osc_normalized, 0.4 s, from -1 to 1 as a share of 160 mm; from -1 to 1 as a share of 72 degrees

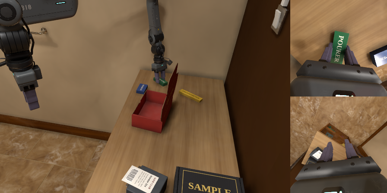R 363 -204 351, 0 0 -100, -99 12 0, 40. L 143 641 18, 23 -1 -97, -6 -100 0, 39. Base. Camera 1034 -348 797, -59 57 -57, 67 74 4

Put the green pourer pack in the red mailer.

[0.000, 0.000, 0.000, 0.000, 0.000, 0.000, 0.15, 0.080, -0.112, 0.436, 0.002, 0.000, 0.092, 0.27, 0.000, 0.000, 0.000]
